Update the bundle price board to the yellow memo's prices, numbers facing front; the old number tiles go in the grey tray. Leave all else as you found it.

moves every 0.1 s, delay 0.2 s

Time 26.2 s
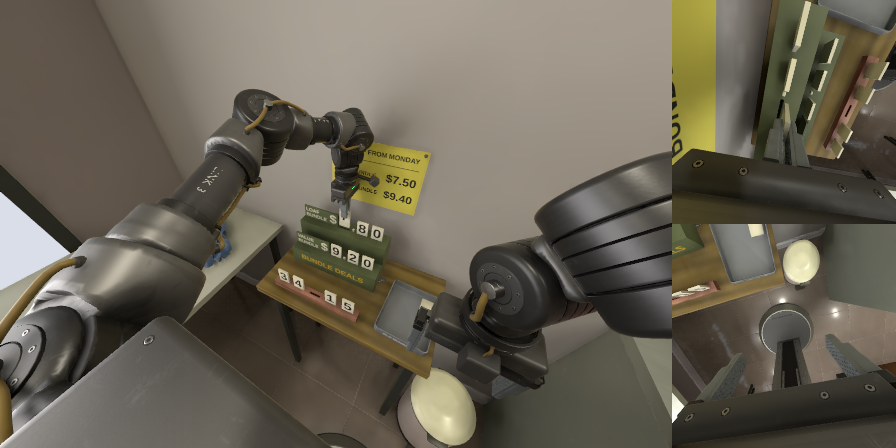C540 R543595281500600500587500450110e602509273 L508617401500600499453499412005e468533356

hold
hold
L500501500
L500503500
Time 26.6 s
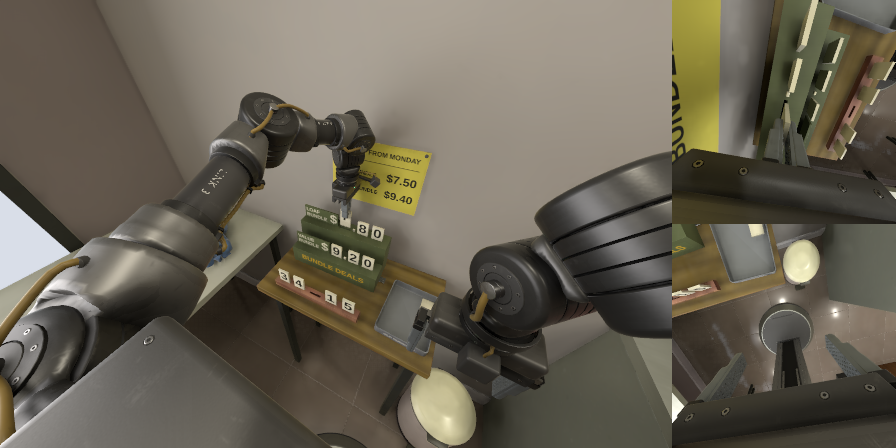C540 R543595281500600500587500450110e602509273 L509618401500600500453500412005e468534357

L499505500
L500506501
L500506501
L500506500
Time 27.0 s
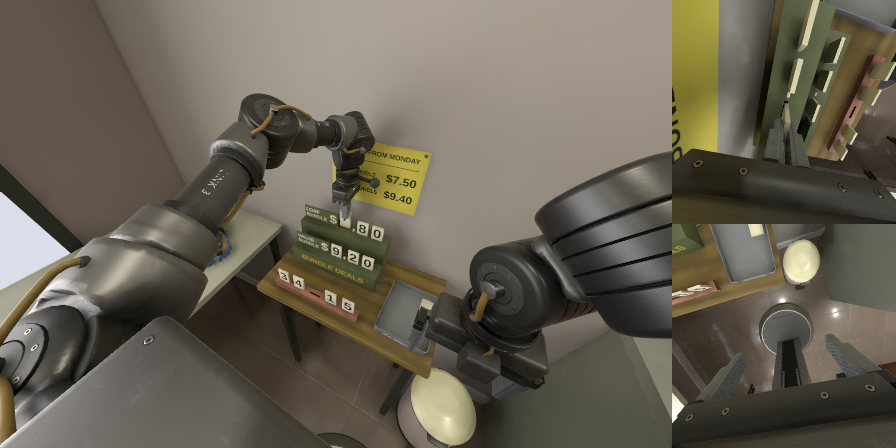C540 R543595281500600500587500450110e602509273 L509619402500600500453500412005e468535357

L500506499
L500506499
L500506500
L500506500
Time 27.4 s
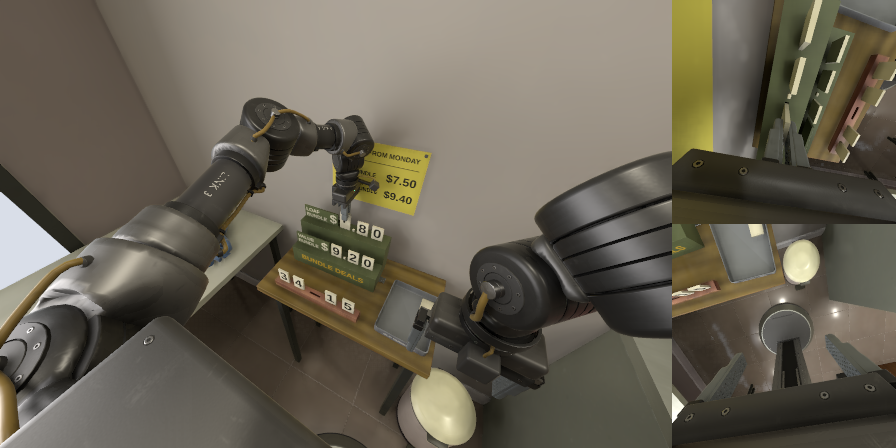C540 R543595281500600500587500450110e602509273 L509622402500600500453500411005e468536357

L500506500
L500506500
L500506500
L500506500
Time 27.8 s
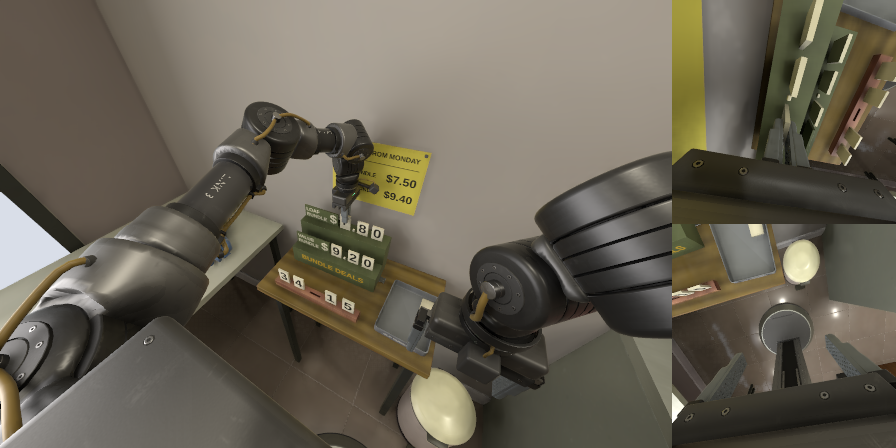C540 R543595281500600500587500450110e602509273 L509624402500600500453500412005e468538357

L500504500
hold
hold
L500500500
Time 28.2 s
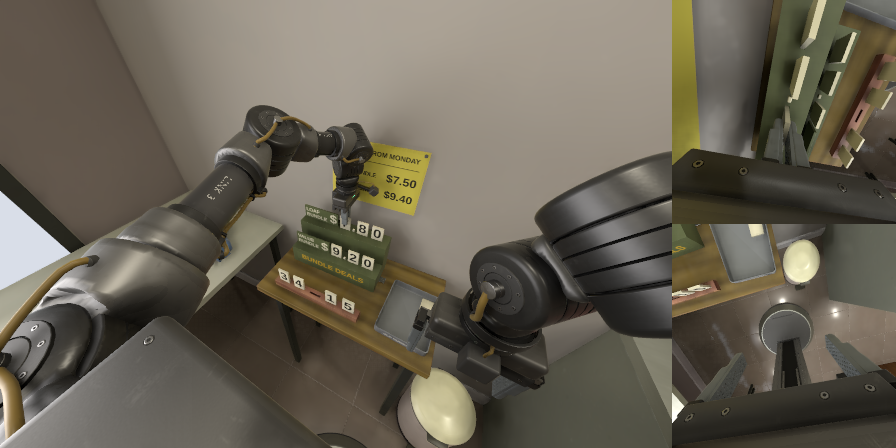C540 R543595281500600500587500450110e602509273 L509626402500600500453500411005e468539358

hold
hold
hold
L500500500500500500517
hold
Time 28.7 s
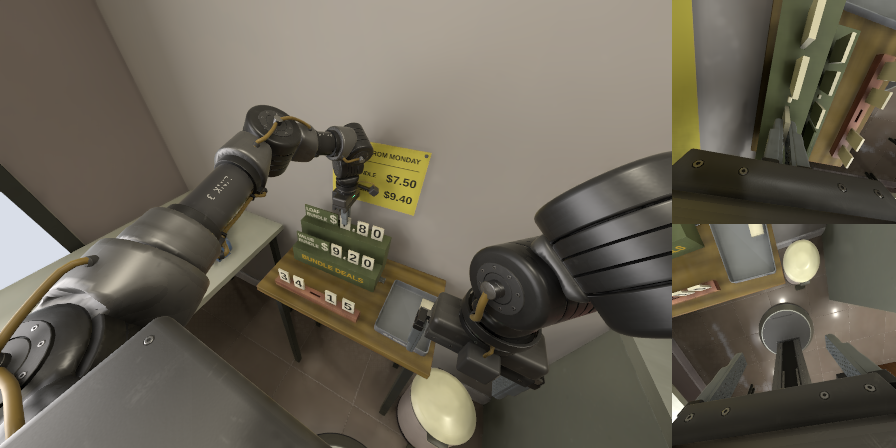C540 R543595281500600500587500450110e602509273 L509626402500600500453500412005e468539358

hold
hold
L500500500
L500494500
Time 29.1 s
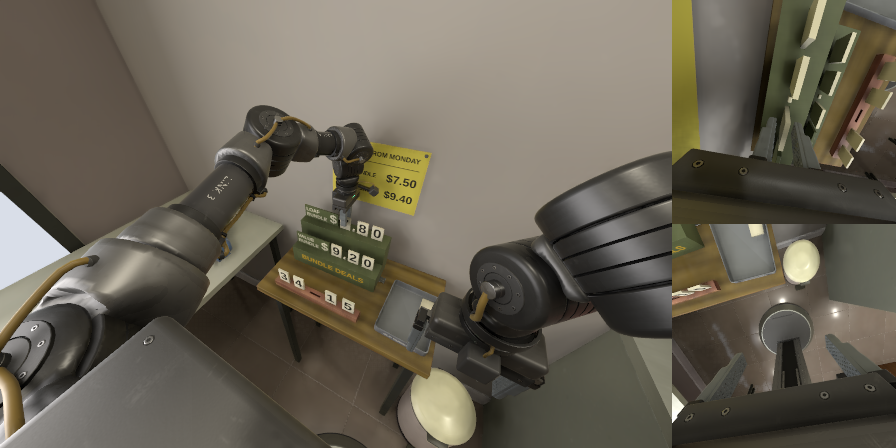C540 R543595281500600500587500450110e602509273 L509626402500600500453500412022e468539357

L500486500
L500478500
L500474499
L503476495
L508482489
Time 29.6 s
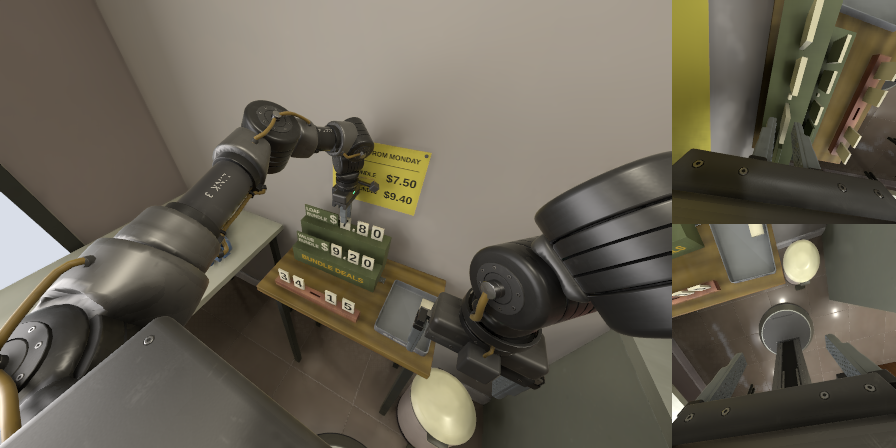C540 R543595281500600500587500450110e602509273 L509620402500600500453500412022e468534357

L512489484
L516493483
L521496486
L527496491
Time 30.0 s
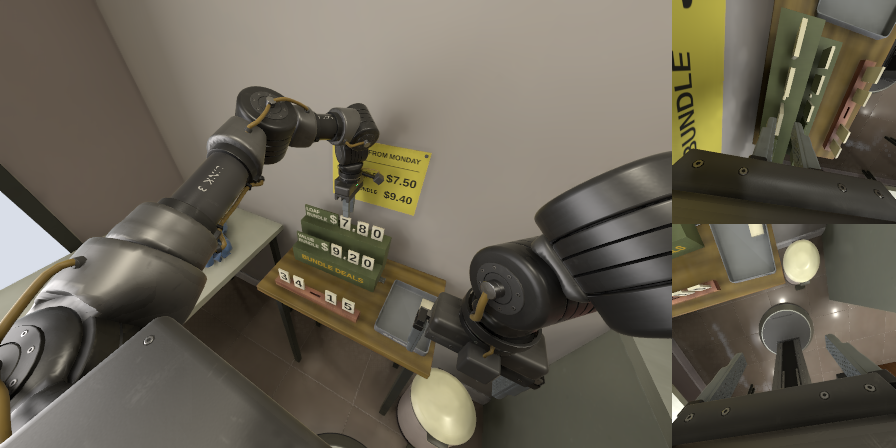C540 R543595281500600500587500450110e602509273 L512613397500600500453500411022e468530356

L525499496
L519504498
L510506499
hold
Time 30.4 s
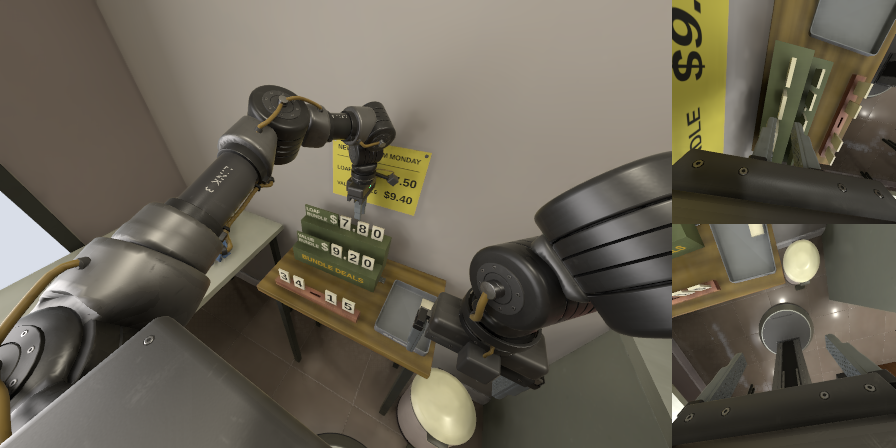C540 R543595281500600500587500450110e602509273 L522613394500600500453500412022e477531353

hold
hold
hold
L501507500
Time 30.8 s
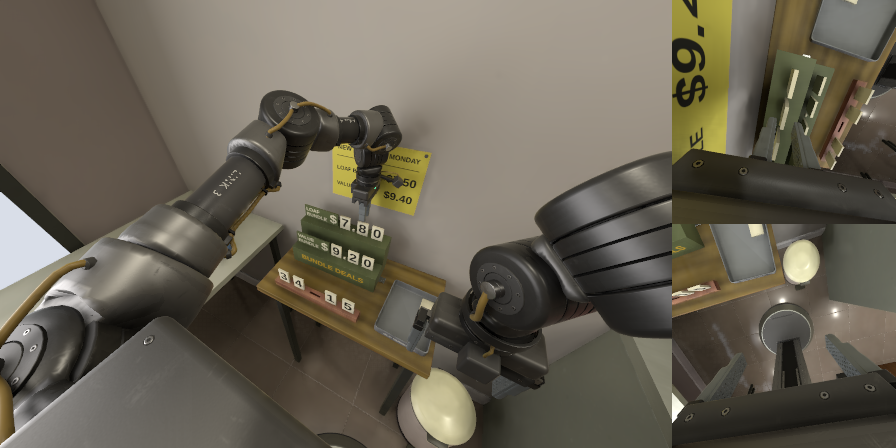C540 R543595281500600500587500450110e602509273 L523614394500600500453500412022e478532353

L501515500
L500521500
L499522500500500500492
L499520500
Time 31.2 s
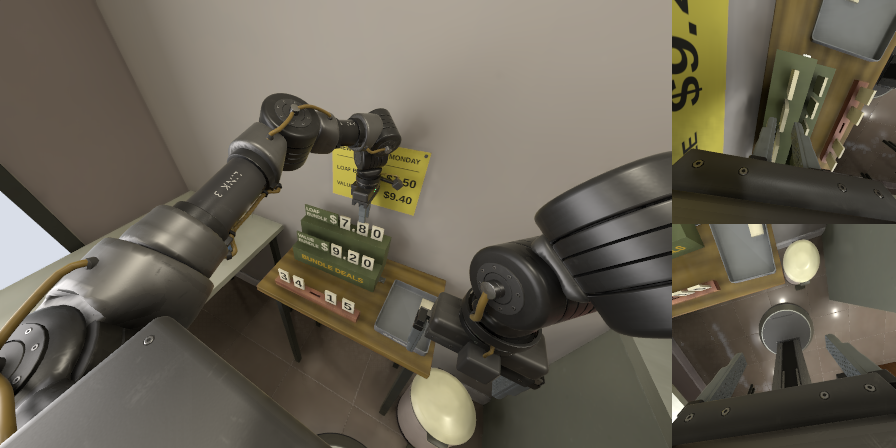C540 R543595281500600500587500450110e602509273 L523619394500600500453500411022e478535354

L500517499
L500510499
L500504500
hold
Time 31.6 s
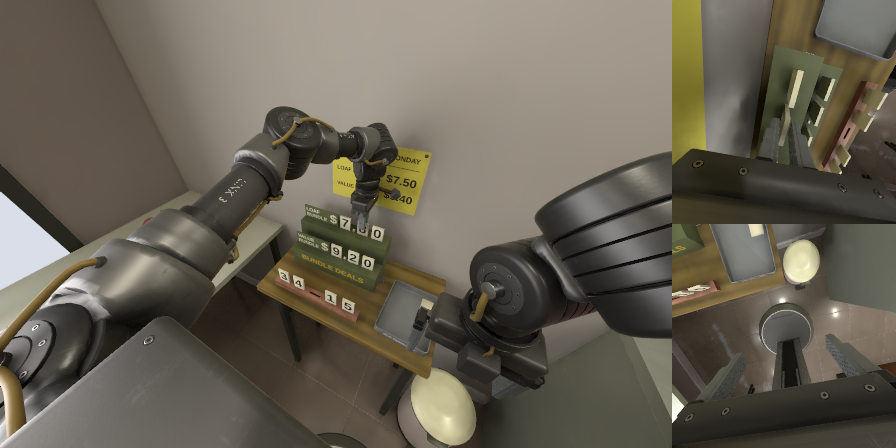C540 R543595281500600500587500450110e602509273 L523625394500600500453500412014e478540355

L500500500500500500492
hold
hold
hold
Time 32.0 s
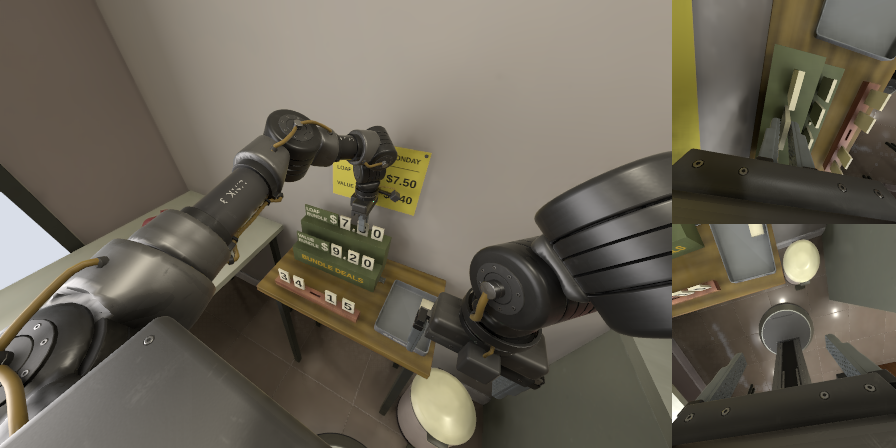C540 R543595281500600500587500450110e602509273 L523626394500600500453500412005e478540355

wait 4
L499500499
hold
hold
hold
L499490500
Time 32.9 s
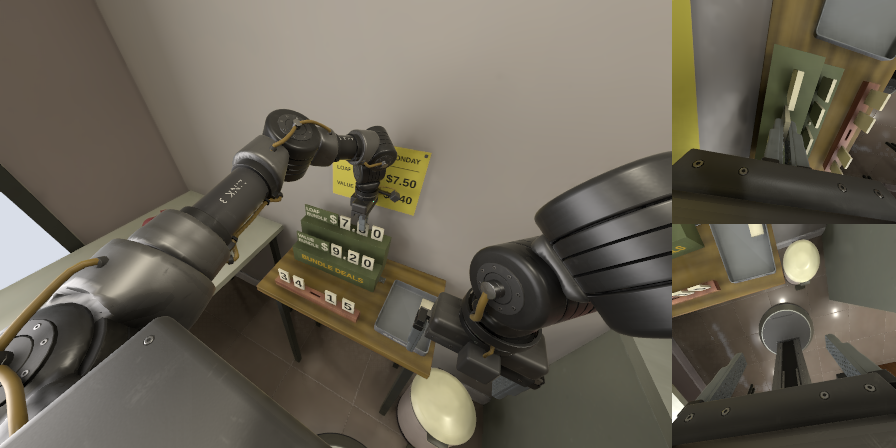C540 R543595281500600500587500450110e602509273 L523626394500600500453500412005e478540355

L499481500
L500477499
L498479496
L495486488e486485501
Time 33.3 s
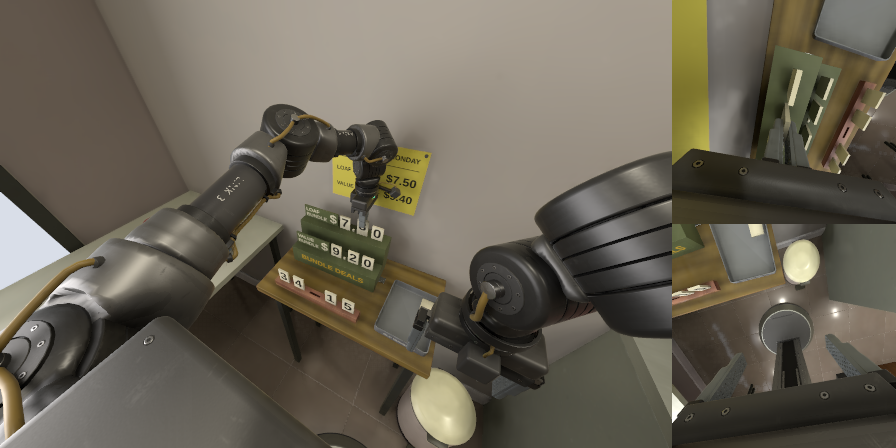C540 R543595281500600500587500450110e602509273 L523620394500600500454500411005e477536354

L491492478e473484504
L488500465502500499500
L489503455505500497500
L496509452508501496500
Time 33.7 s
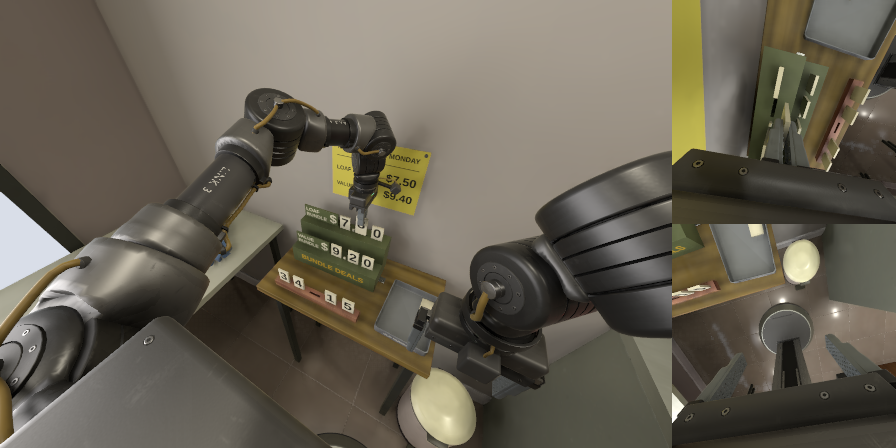C540 R543595281500600500587500450110e602509273 L520617386500600501454501411005e468531356

L506513455509501495500
L519518460510501494500
L529522464511501494500
L537524468512502493500
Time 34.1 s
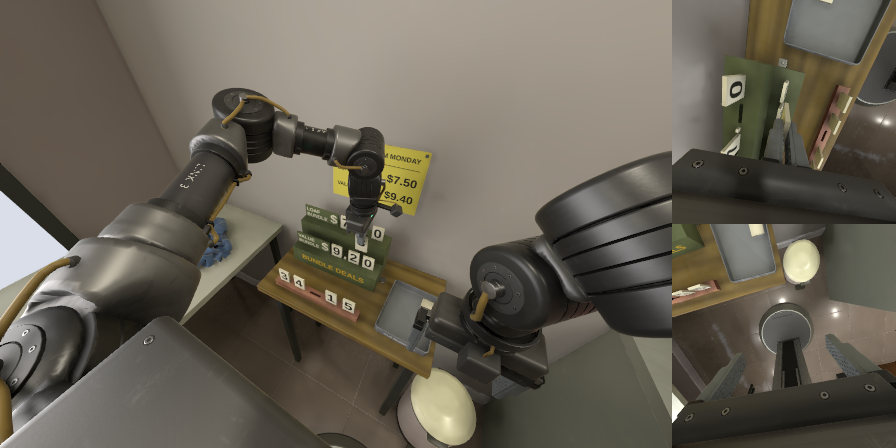C540 R543595281500600500587500450110e602509273 L523622367508598516453518413005e460533358

L540525472512502493500e540516494
L542525476512501492500e546517490
L543526479513501492500
L545527482513501492500
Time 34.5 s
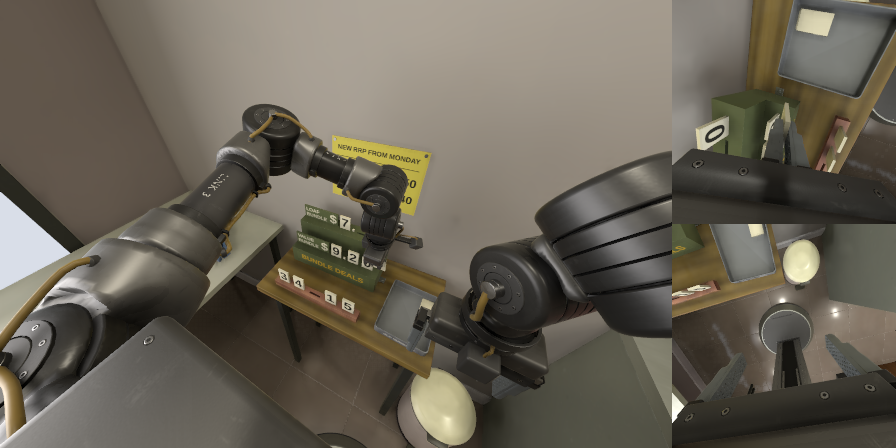C540 R543595281500600500587500450110e602509273 L537631357517594530454535418005e475539356

L545527485513501493500
L543528488512501493500
L539528491511501494500
L529524495509501495500
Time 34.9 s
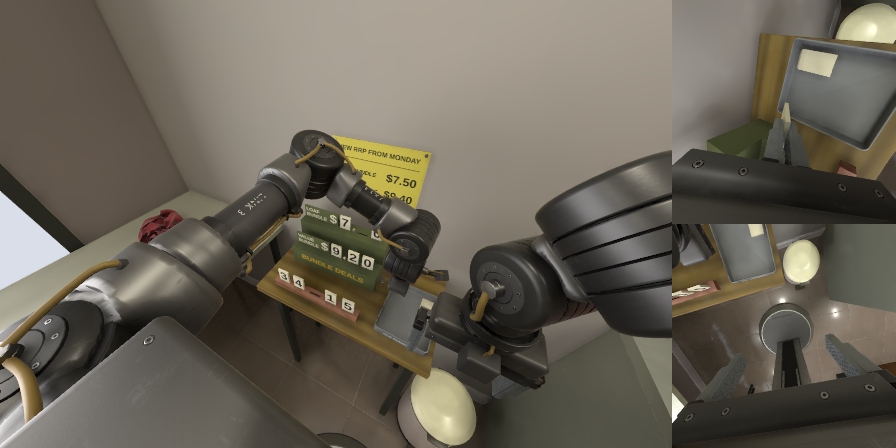C540 R543595281500600500587500450110e602509273 L556644350527584547458554427005e493550349

L518519497506501497500e519516488
L507511500503501498500e508507493
Le502502498
hold
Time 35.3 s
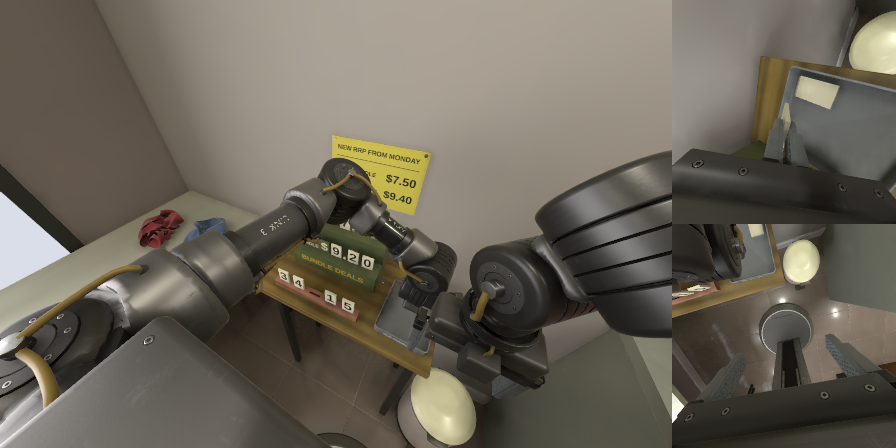C540 R543595281500600500587500450110e602508273 L563650349531579552460561432005e502557343

hold
hold
L499506500501500500500
L499512501501499501500
L499516500
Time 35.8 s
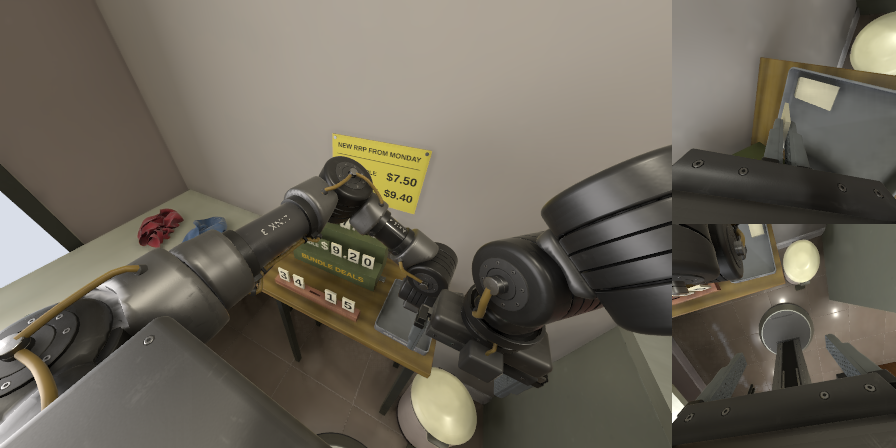C540 R543594281500600500587500450110e602508273 L563649349532579553460561432005e502557343

L499516501
L499515500
L499513500500500500540
L500507500500500500540
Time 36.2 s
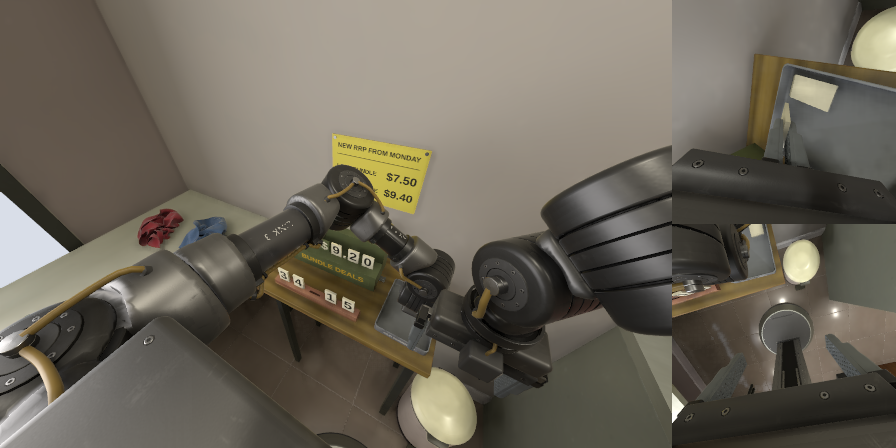C540 R543594281500600500587500450110e602508272 L562655349530579553460561432005e502562342

L500503499500500500540
L500500499500500499528
hold
L500500500500500500500
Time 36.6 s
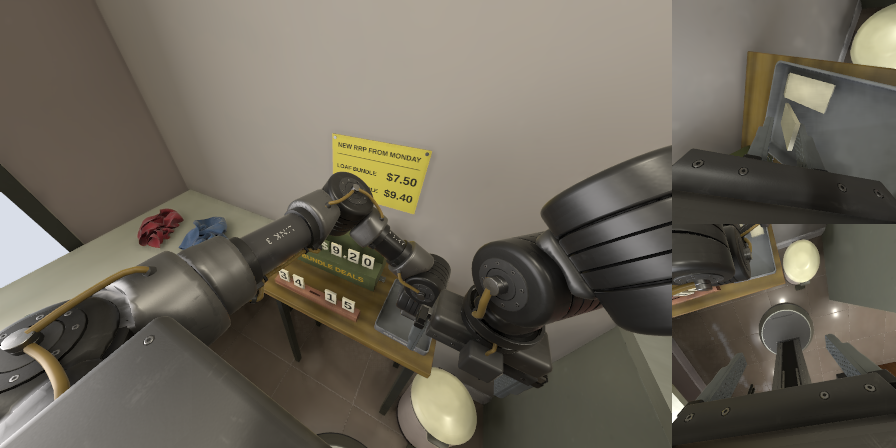C540 R543594281500600500587500450110e602508272 L562658349531579553460562432050e502564342

hold
hold
hold
L497502495
L493504489
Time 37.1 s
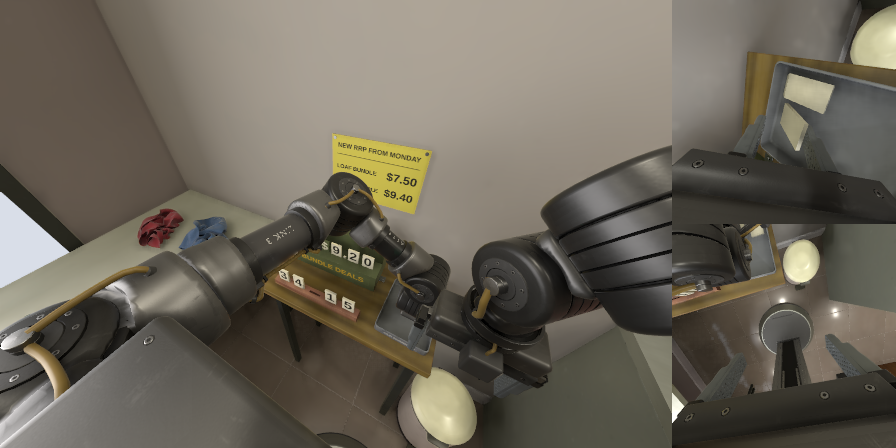C540 R543594281500600500587500450110e602508272 L563658349531579553460561432050e502564342

L491505485
L491503485e505501496
L493496487e505496497
L493489490
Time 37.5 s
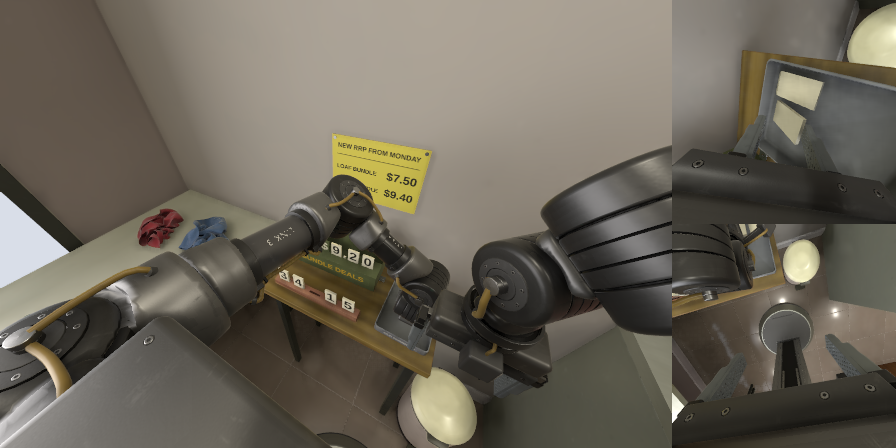C540 R543594281500600500587500450110e602508272 L560659345531579553460562432050e503566341

L489485494498500501500
L481485497495500503472
L470485499491499506500
L461486499488499507500
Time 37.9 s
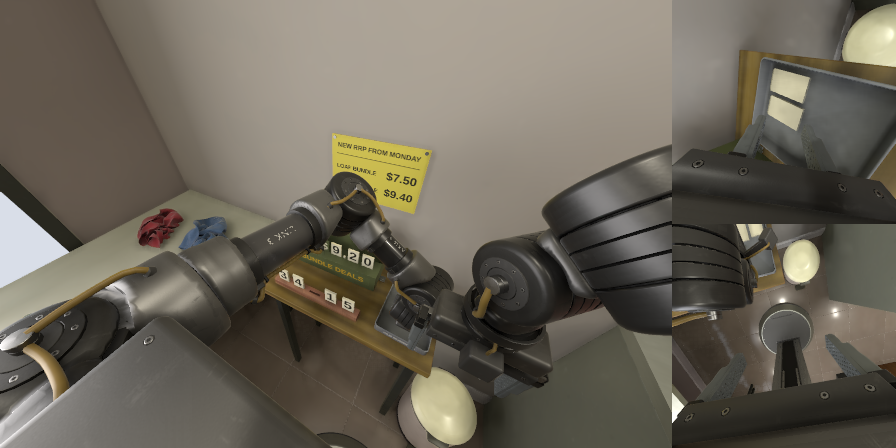C540 R543594281500600500587500450110e602508272 L555654341530581551459559430050e501561343

L456487499485499508500
L454488499484498509500e458480522
L456488500484498509500e459480519
L456489499484499509500
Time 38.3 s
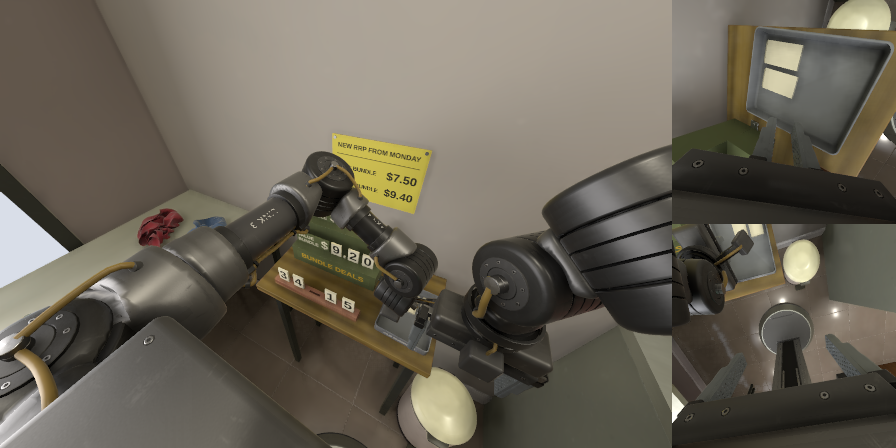C540 R543594281500600500587500450110e602508272 L541650341521590538455543422022e487554352

L456489499483499509500
L456488499483498509500
L459490499485498508500
L464492499487499507500
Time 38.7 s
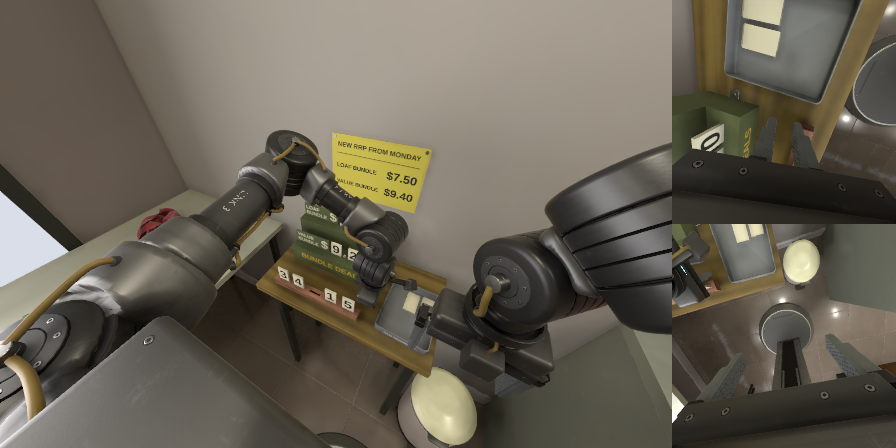C540 R543593281500600500587500450110e602508272 L521644341508599515453517413022e470547358

L475498500491500505500
L485503500494500503500
hold
L498502500
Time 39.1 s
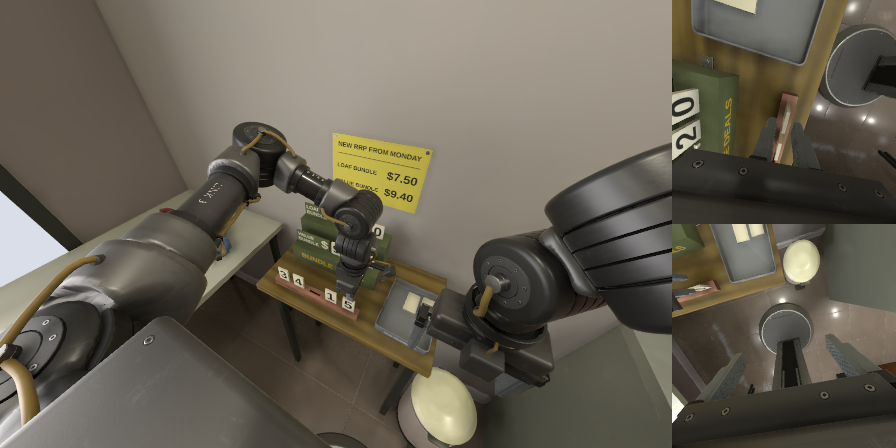C540 R543593281500600500587500450110e602508272 L510642341501600501453501412022e459547360

hold
hold
hold
Re500498504 L500507500
L500515500
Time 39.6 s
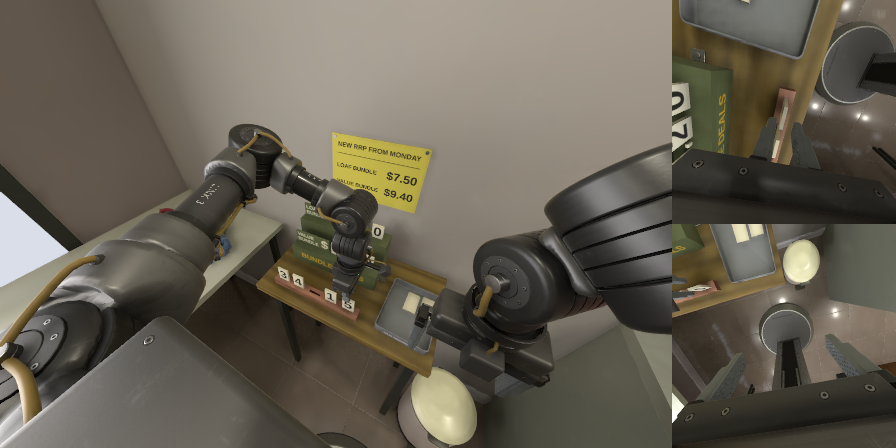C540 R543593281500600500587500450110e602508272 L509643341500600500453501411022e459547360

L500521500
L500523500500499500492
L500520501
L500517500500500500500
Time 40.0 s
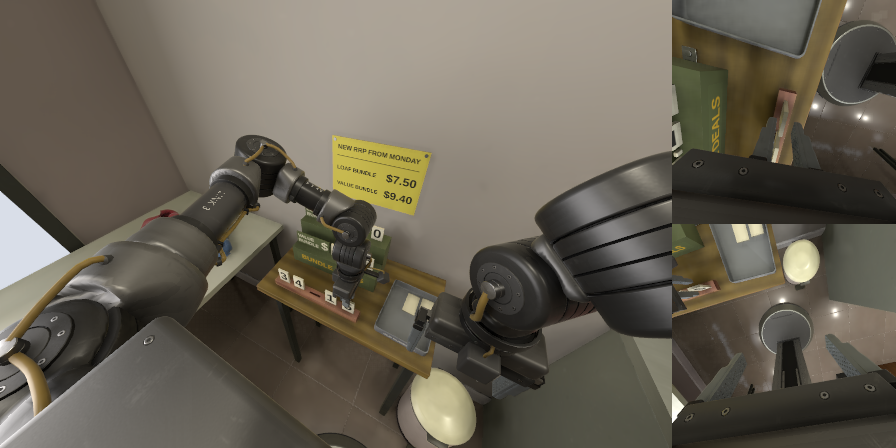C540 R543595281500600500587500450110e602509273 L509652341500600500454500411022e460554360

L500510500
hold
hold
L500499500500500500492
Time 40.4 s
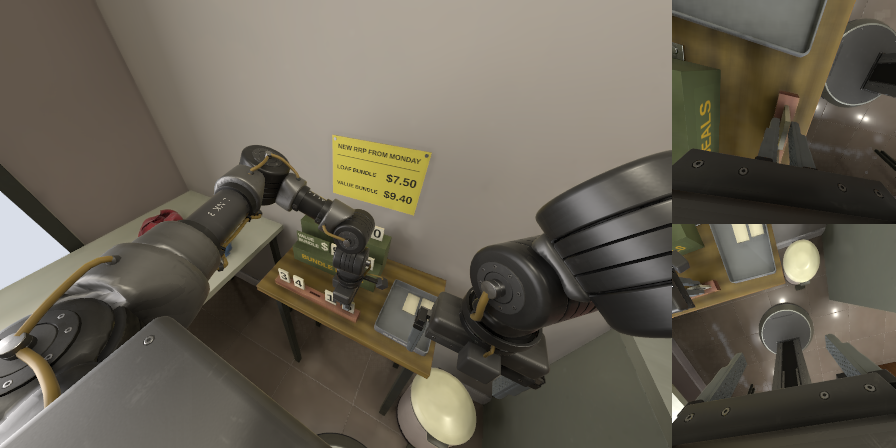C540 R543595281500600500587500450110e602509273 L509657341500600500454500411014e460558360

hold
hold
hold
L500492499
L500484499
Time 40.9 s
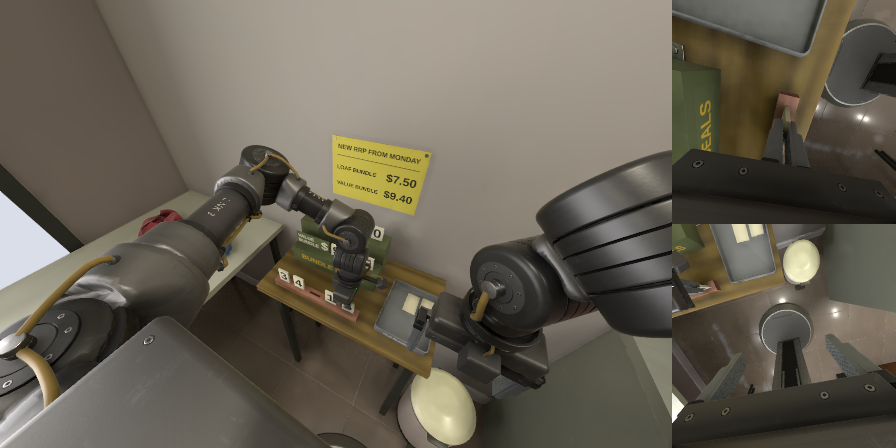C540 R543595281500600500587500450110e602509273 L509657341500600500454500411005e460558360

L500478500
L500478502
L501476508
L502475516e494479500
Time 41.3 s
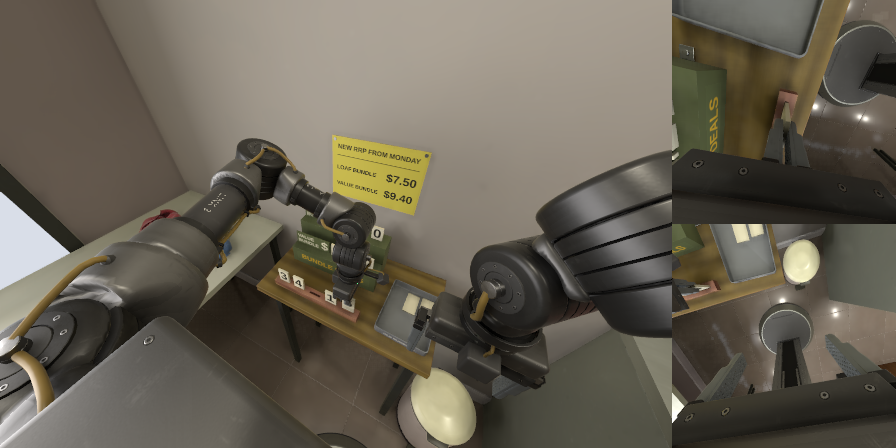C540 R543595281500600500587500450110e602509273 L509649341500600500454500411005e459553361

L502470526e492473499
L502466533
L503463537
L503462538
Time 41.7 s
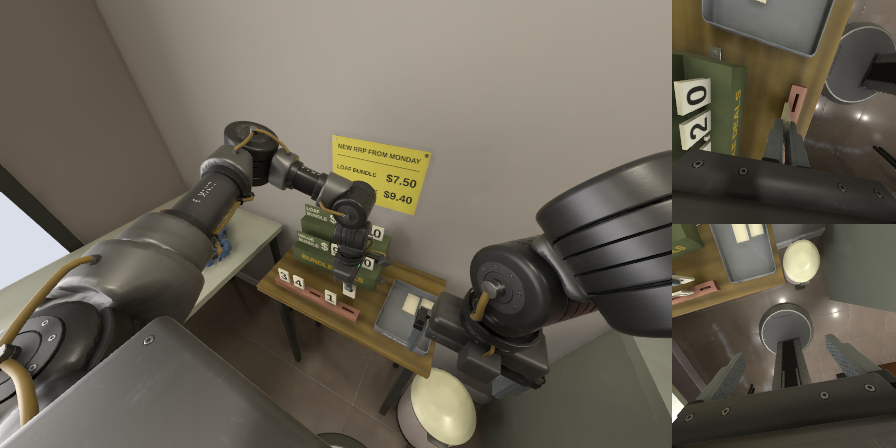C540 R543595281500600500587500450110e602509273 L510636352500600500454500411005e456543360

L502463539e499467494
L502465538e503468493
L505471537e507477494
L509478537e514488495
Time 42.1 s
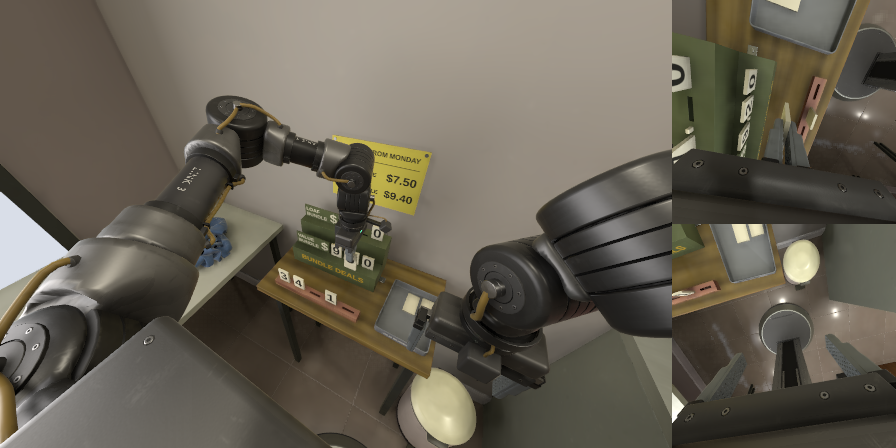C540 R543595281500600500587500450110e602509273 L511622367500600500454500411005e455531358

L515486541e525495495
L520491545e535500494
L521496543
L519499537
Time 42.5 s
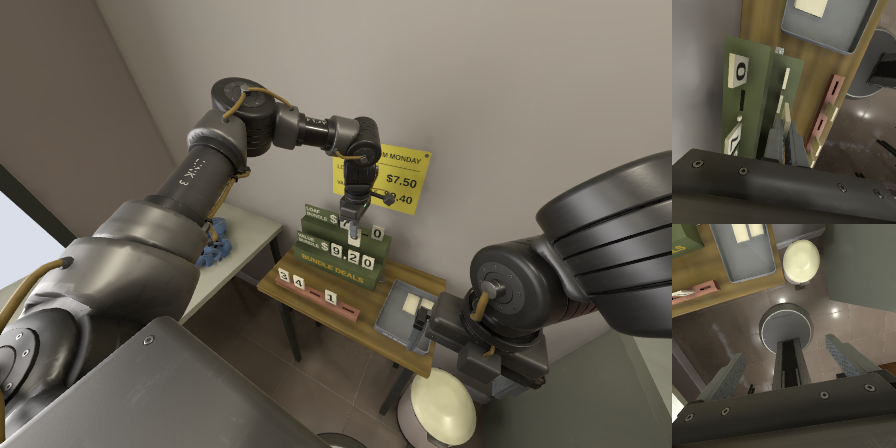C540 R543595281500600500587500450110e602509273 L516616382500600500454500411005e464528356

L514503526
L509505516
L504504508
hold
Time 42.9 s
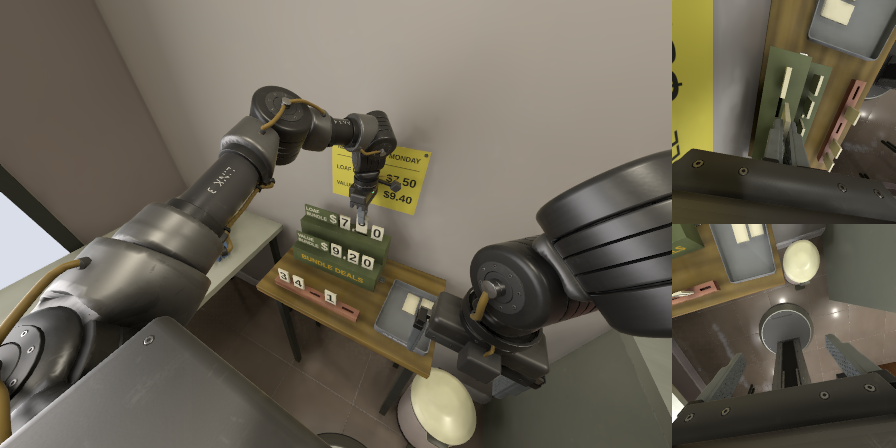C540 R543595281500600500587500450110e602509273 L522617393500600500454500411005e476532354

hold
hold
L500501500
L501503500
L501506500
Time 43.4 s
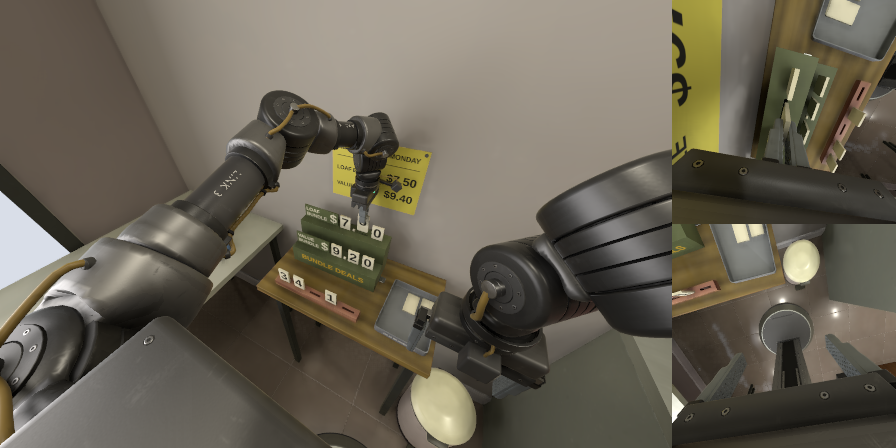C540 R543595281500600500587500450110e602509273 L523617394500600500454500411005e477533354

L500507500
L500506500
L500506500
L500506500
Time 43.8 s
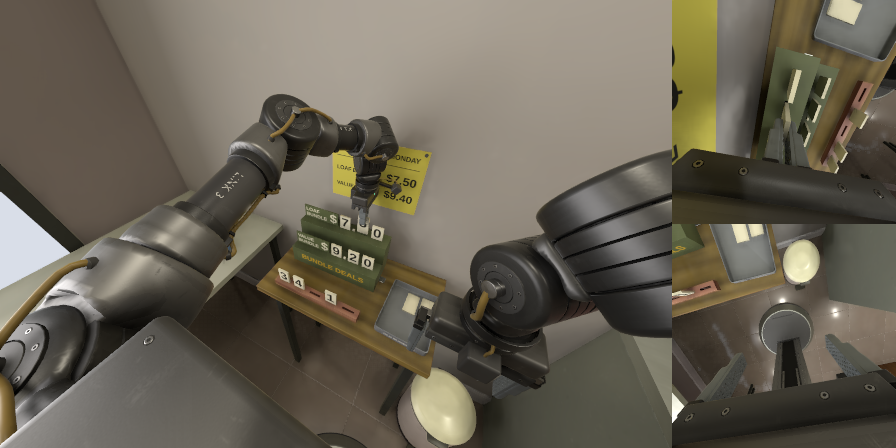C540 R543595281500600500587500450110e602509273 L523620394500600500454500411005e478534354

L500506500
L500506500
L500506500
L500506500
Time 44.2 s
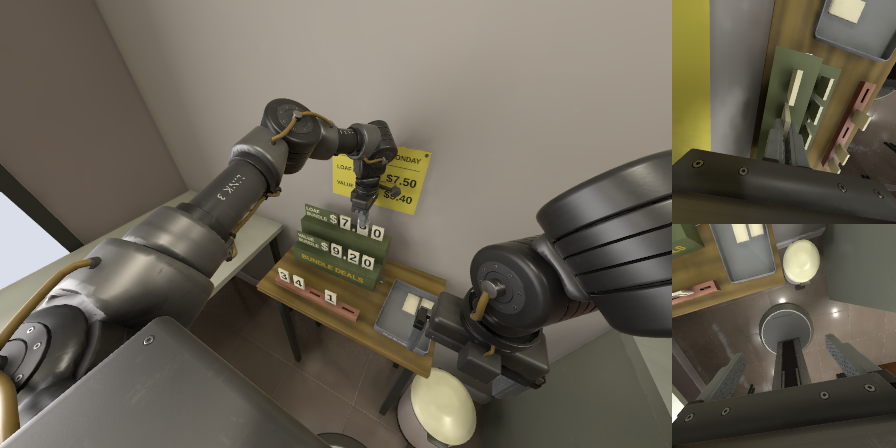C540 R543595281500600500587500450110e602509273 L523622394500600500454500411005e478536354

L500506500
L500506500
L500506499
L500505499
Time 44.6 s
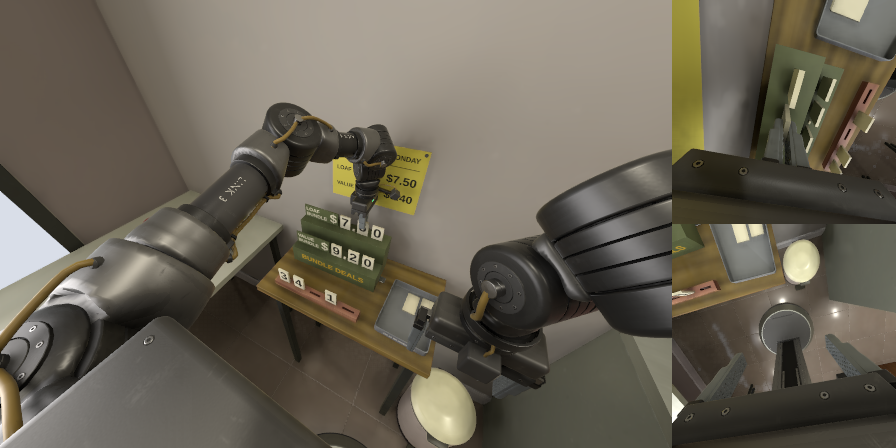C540 R543595281500600500587500450110e602509273 L523625394500600500454500411005e478538354

hold
L500500500
hold
hold
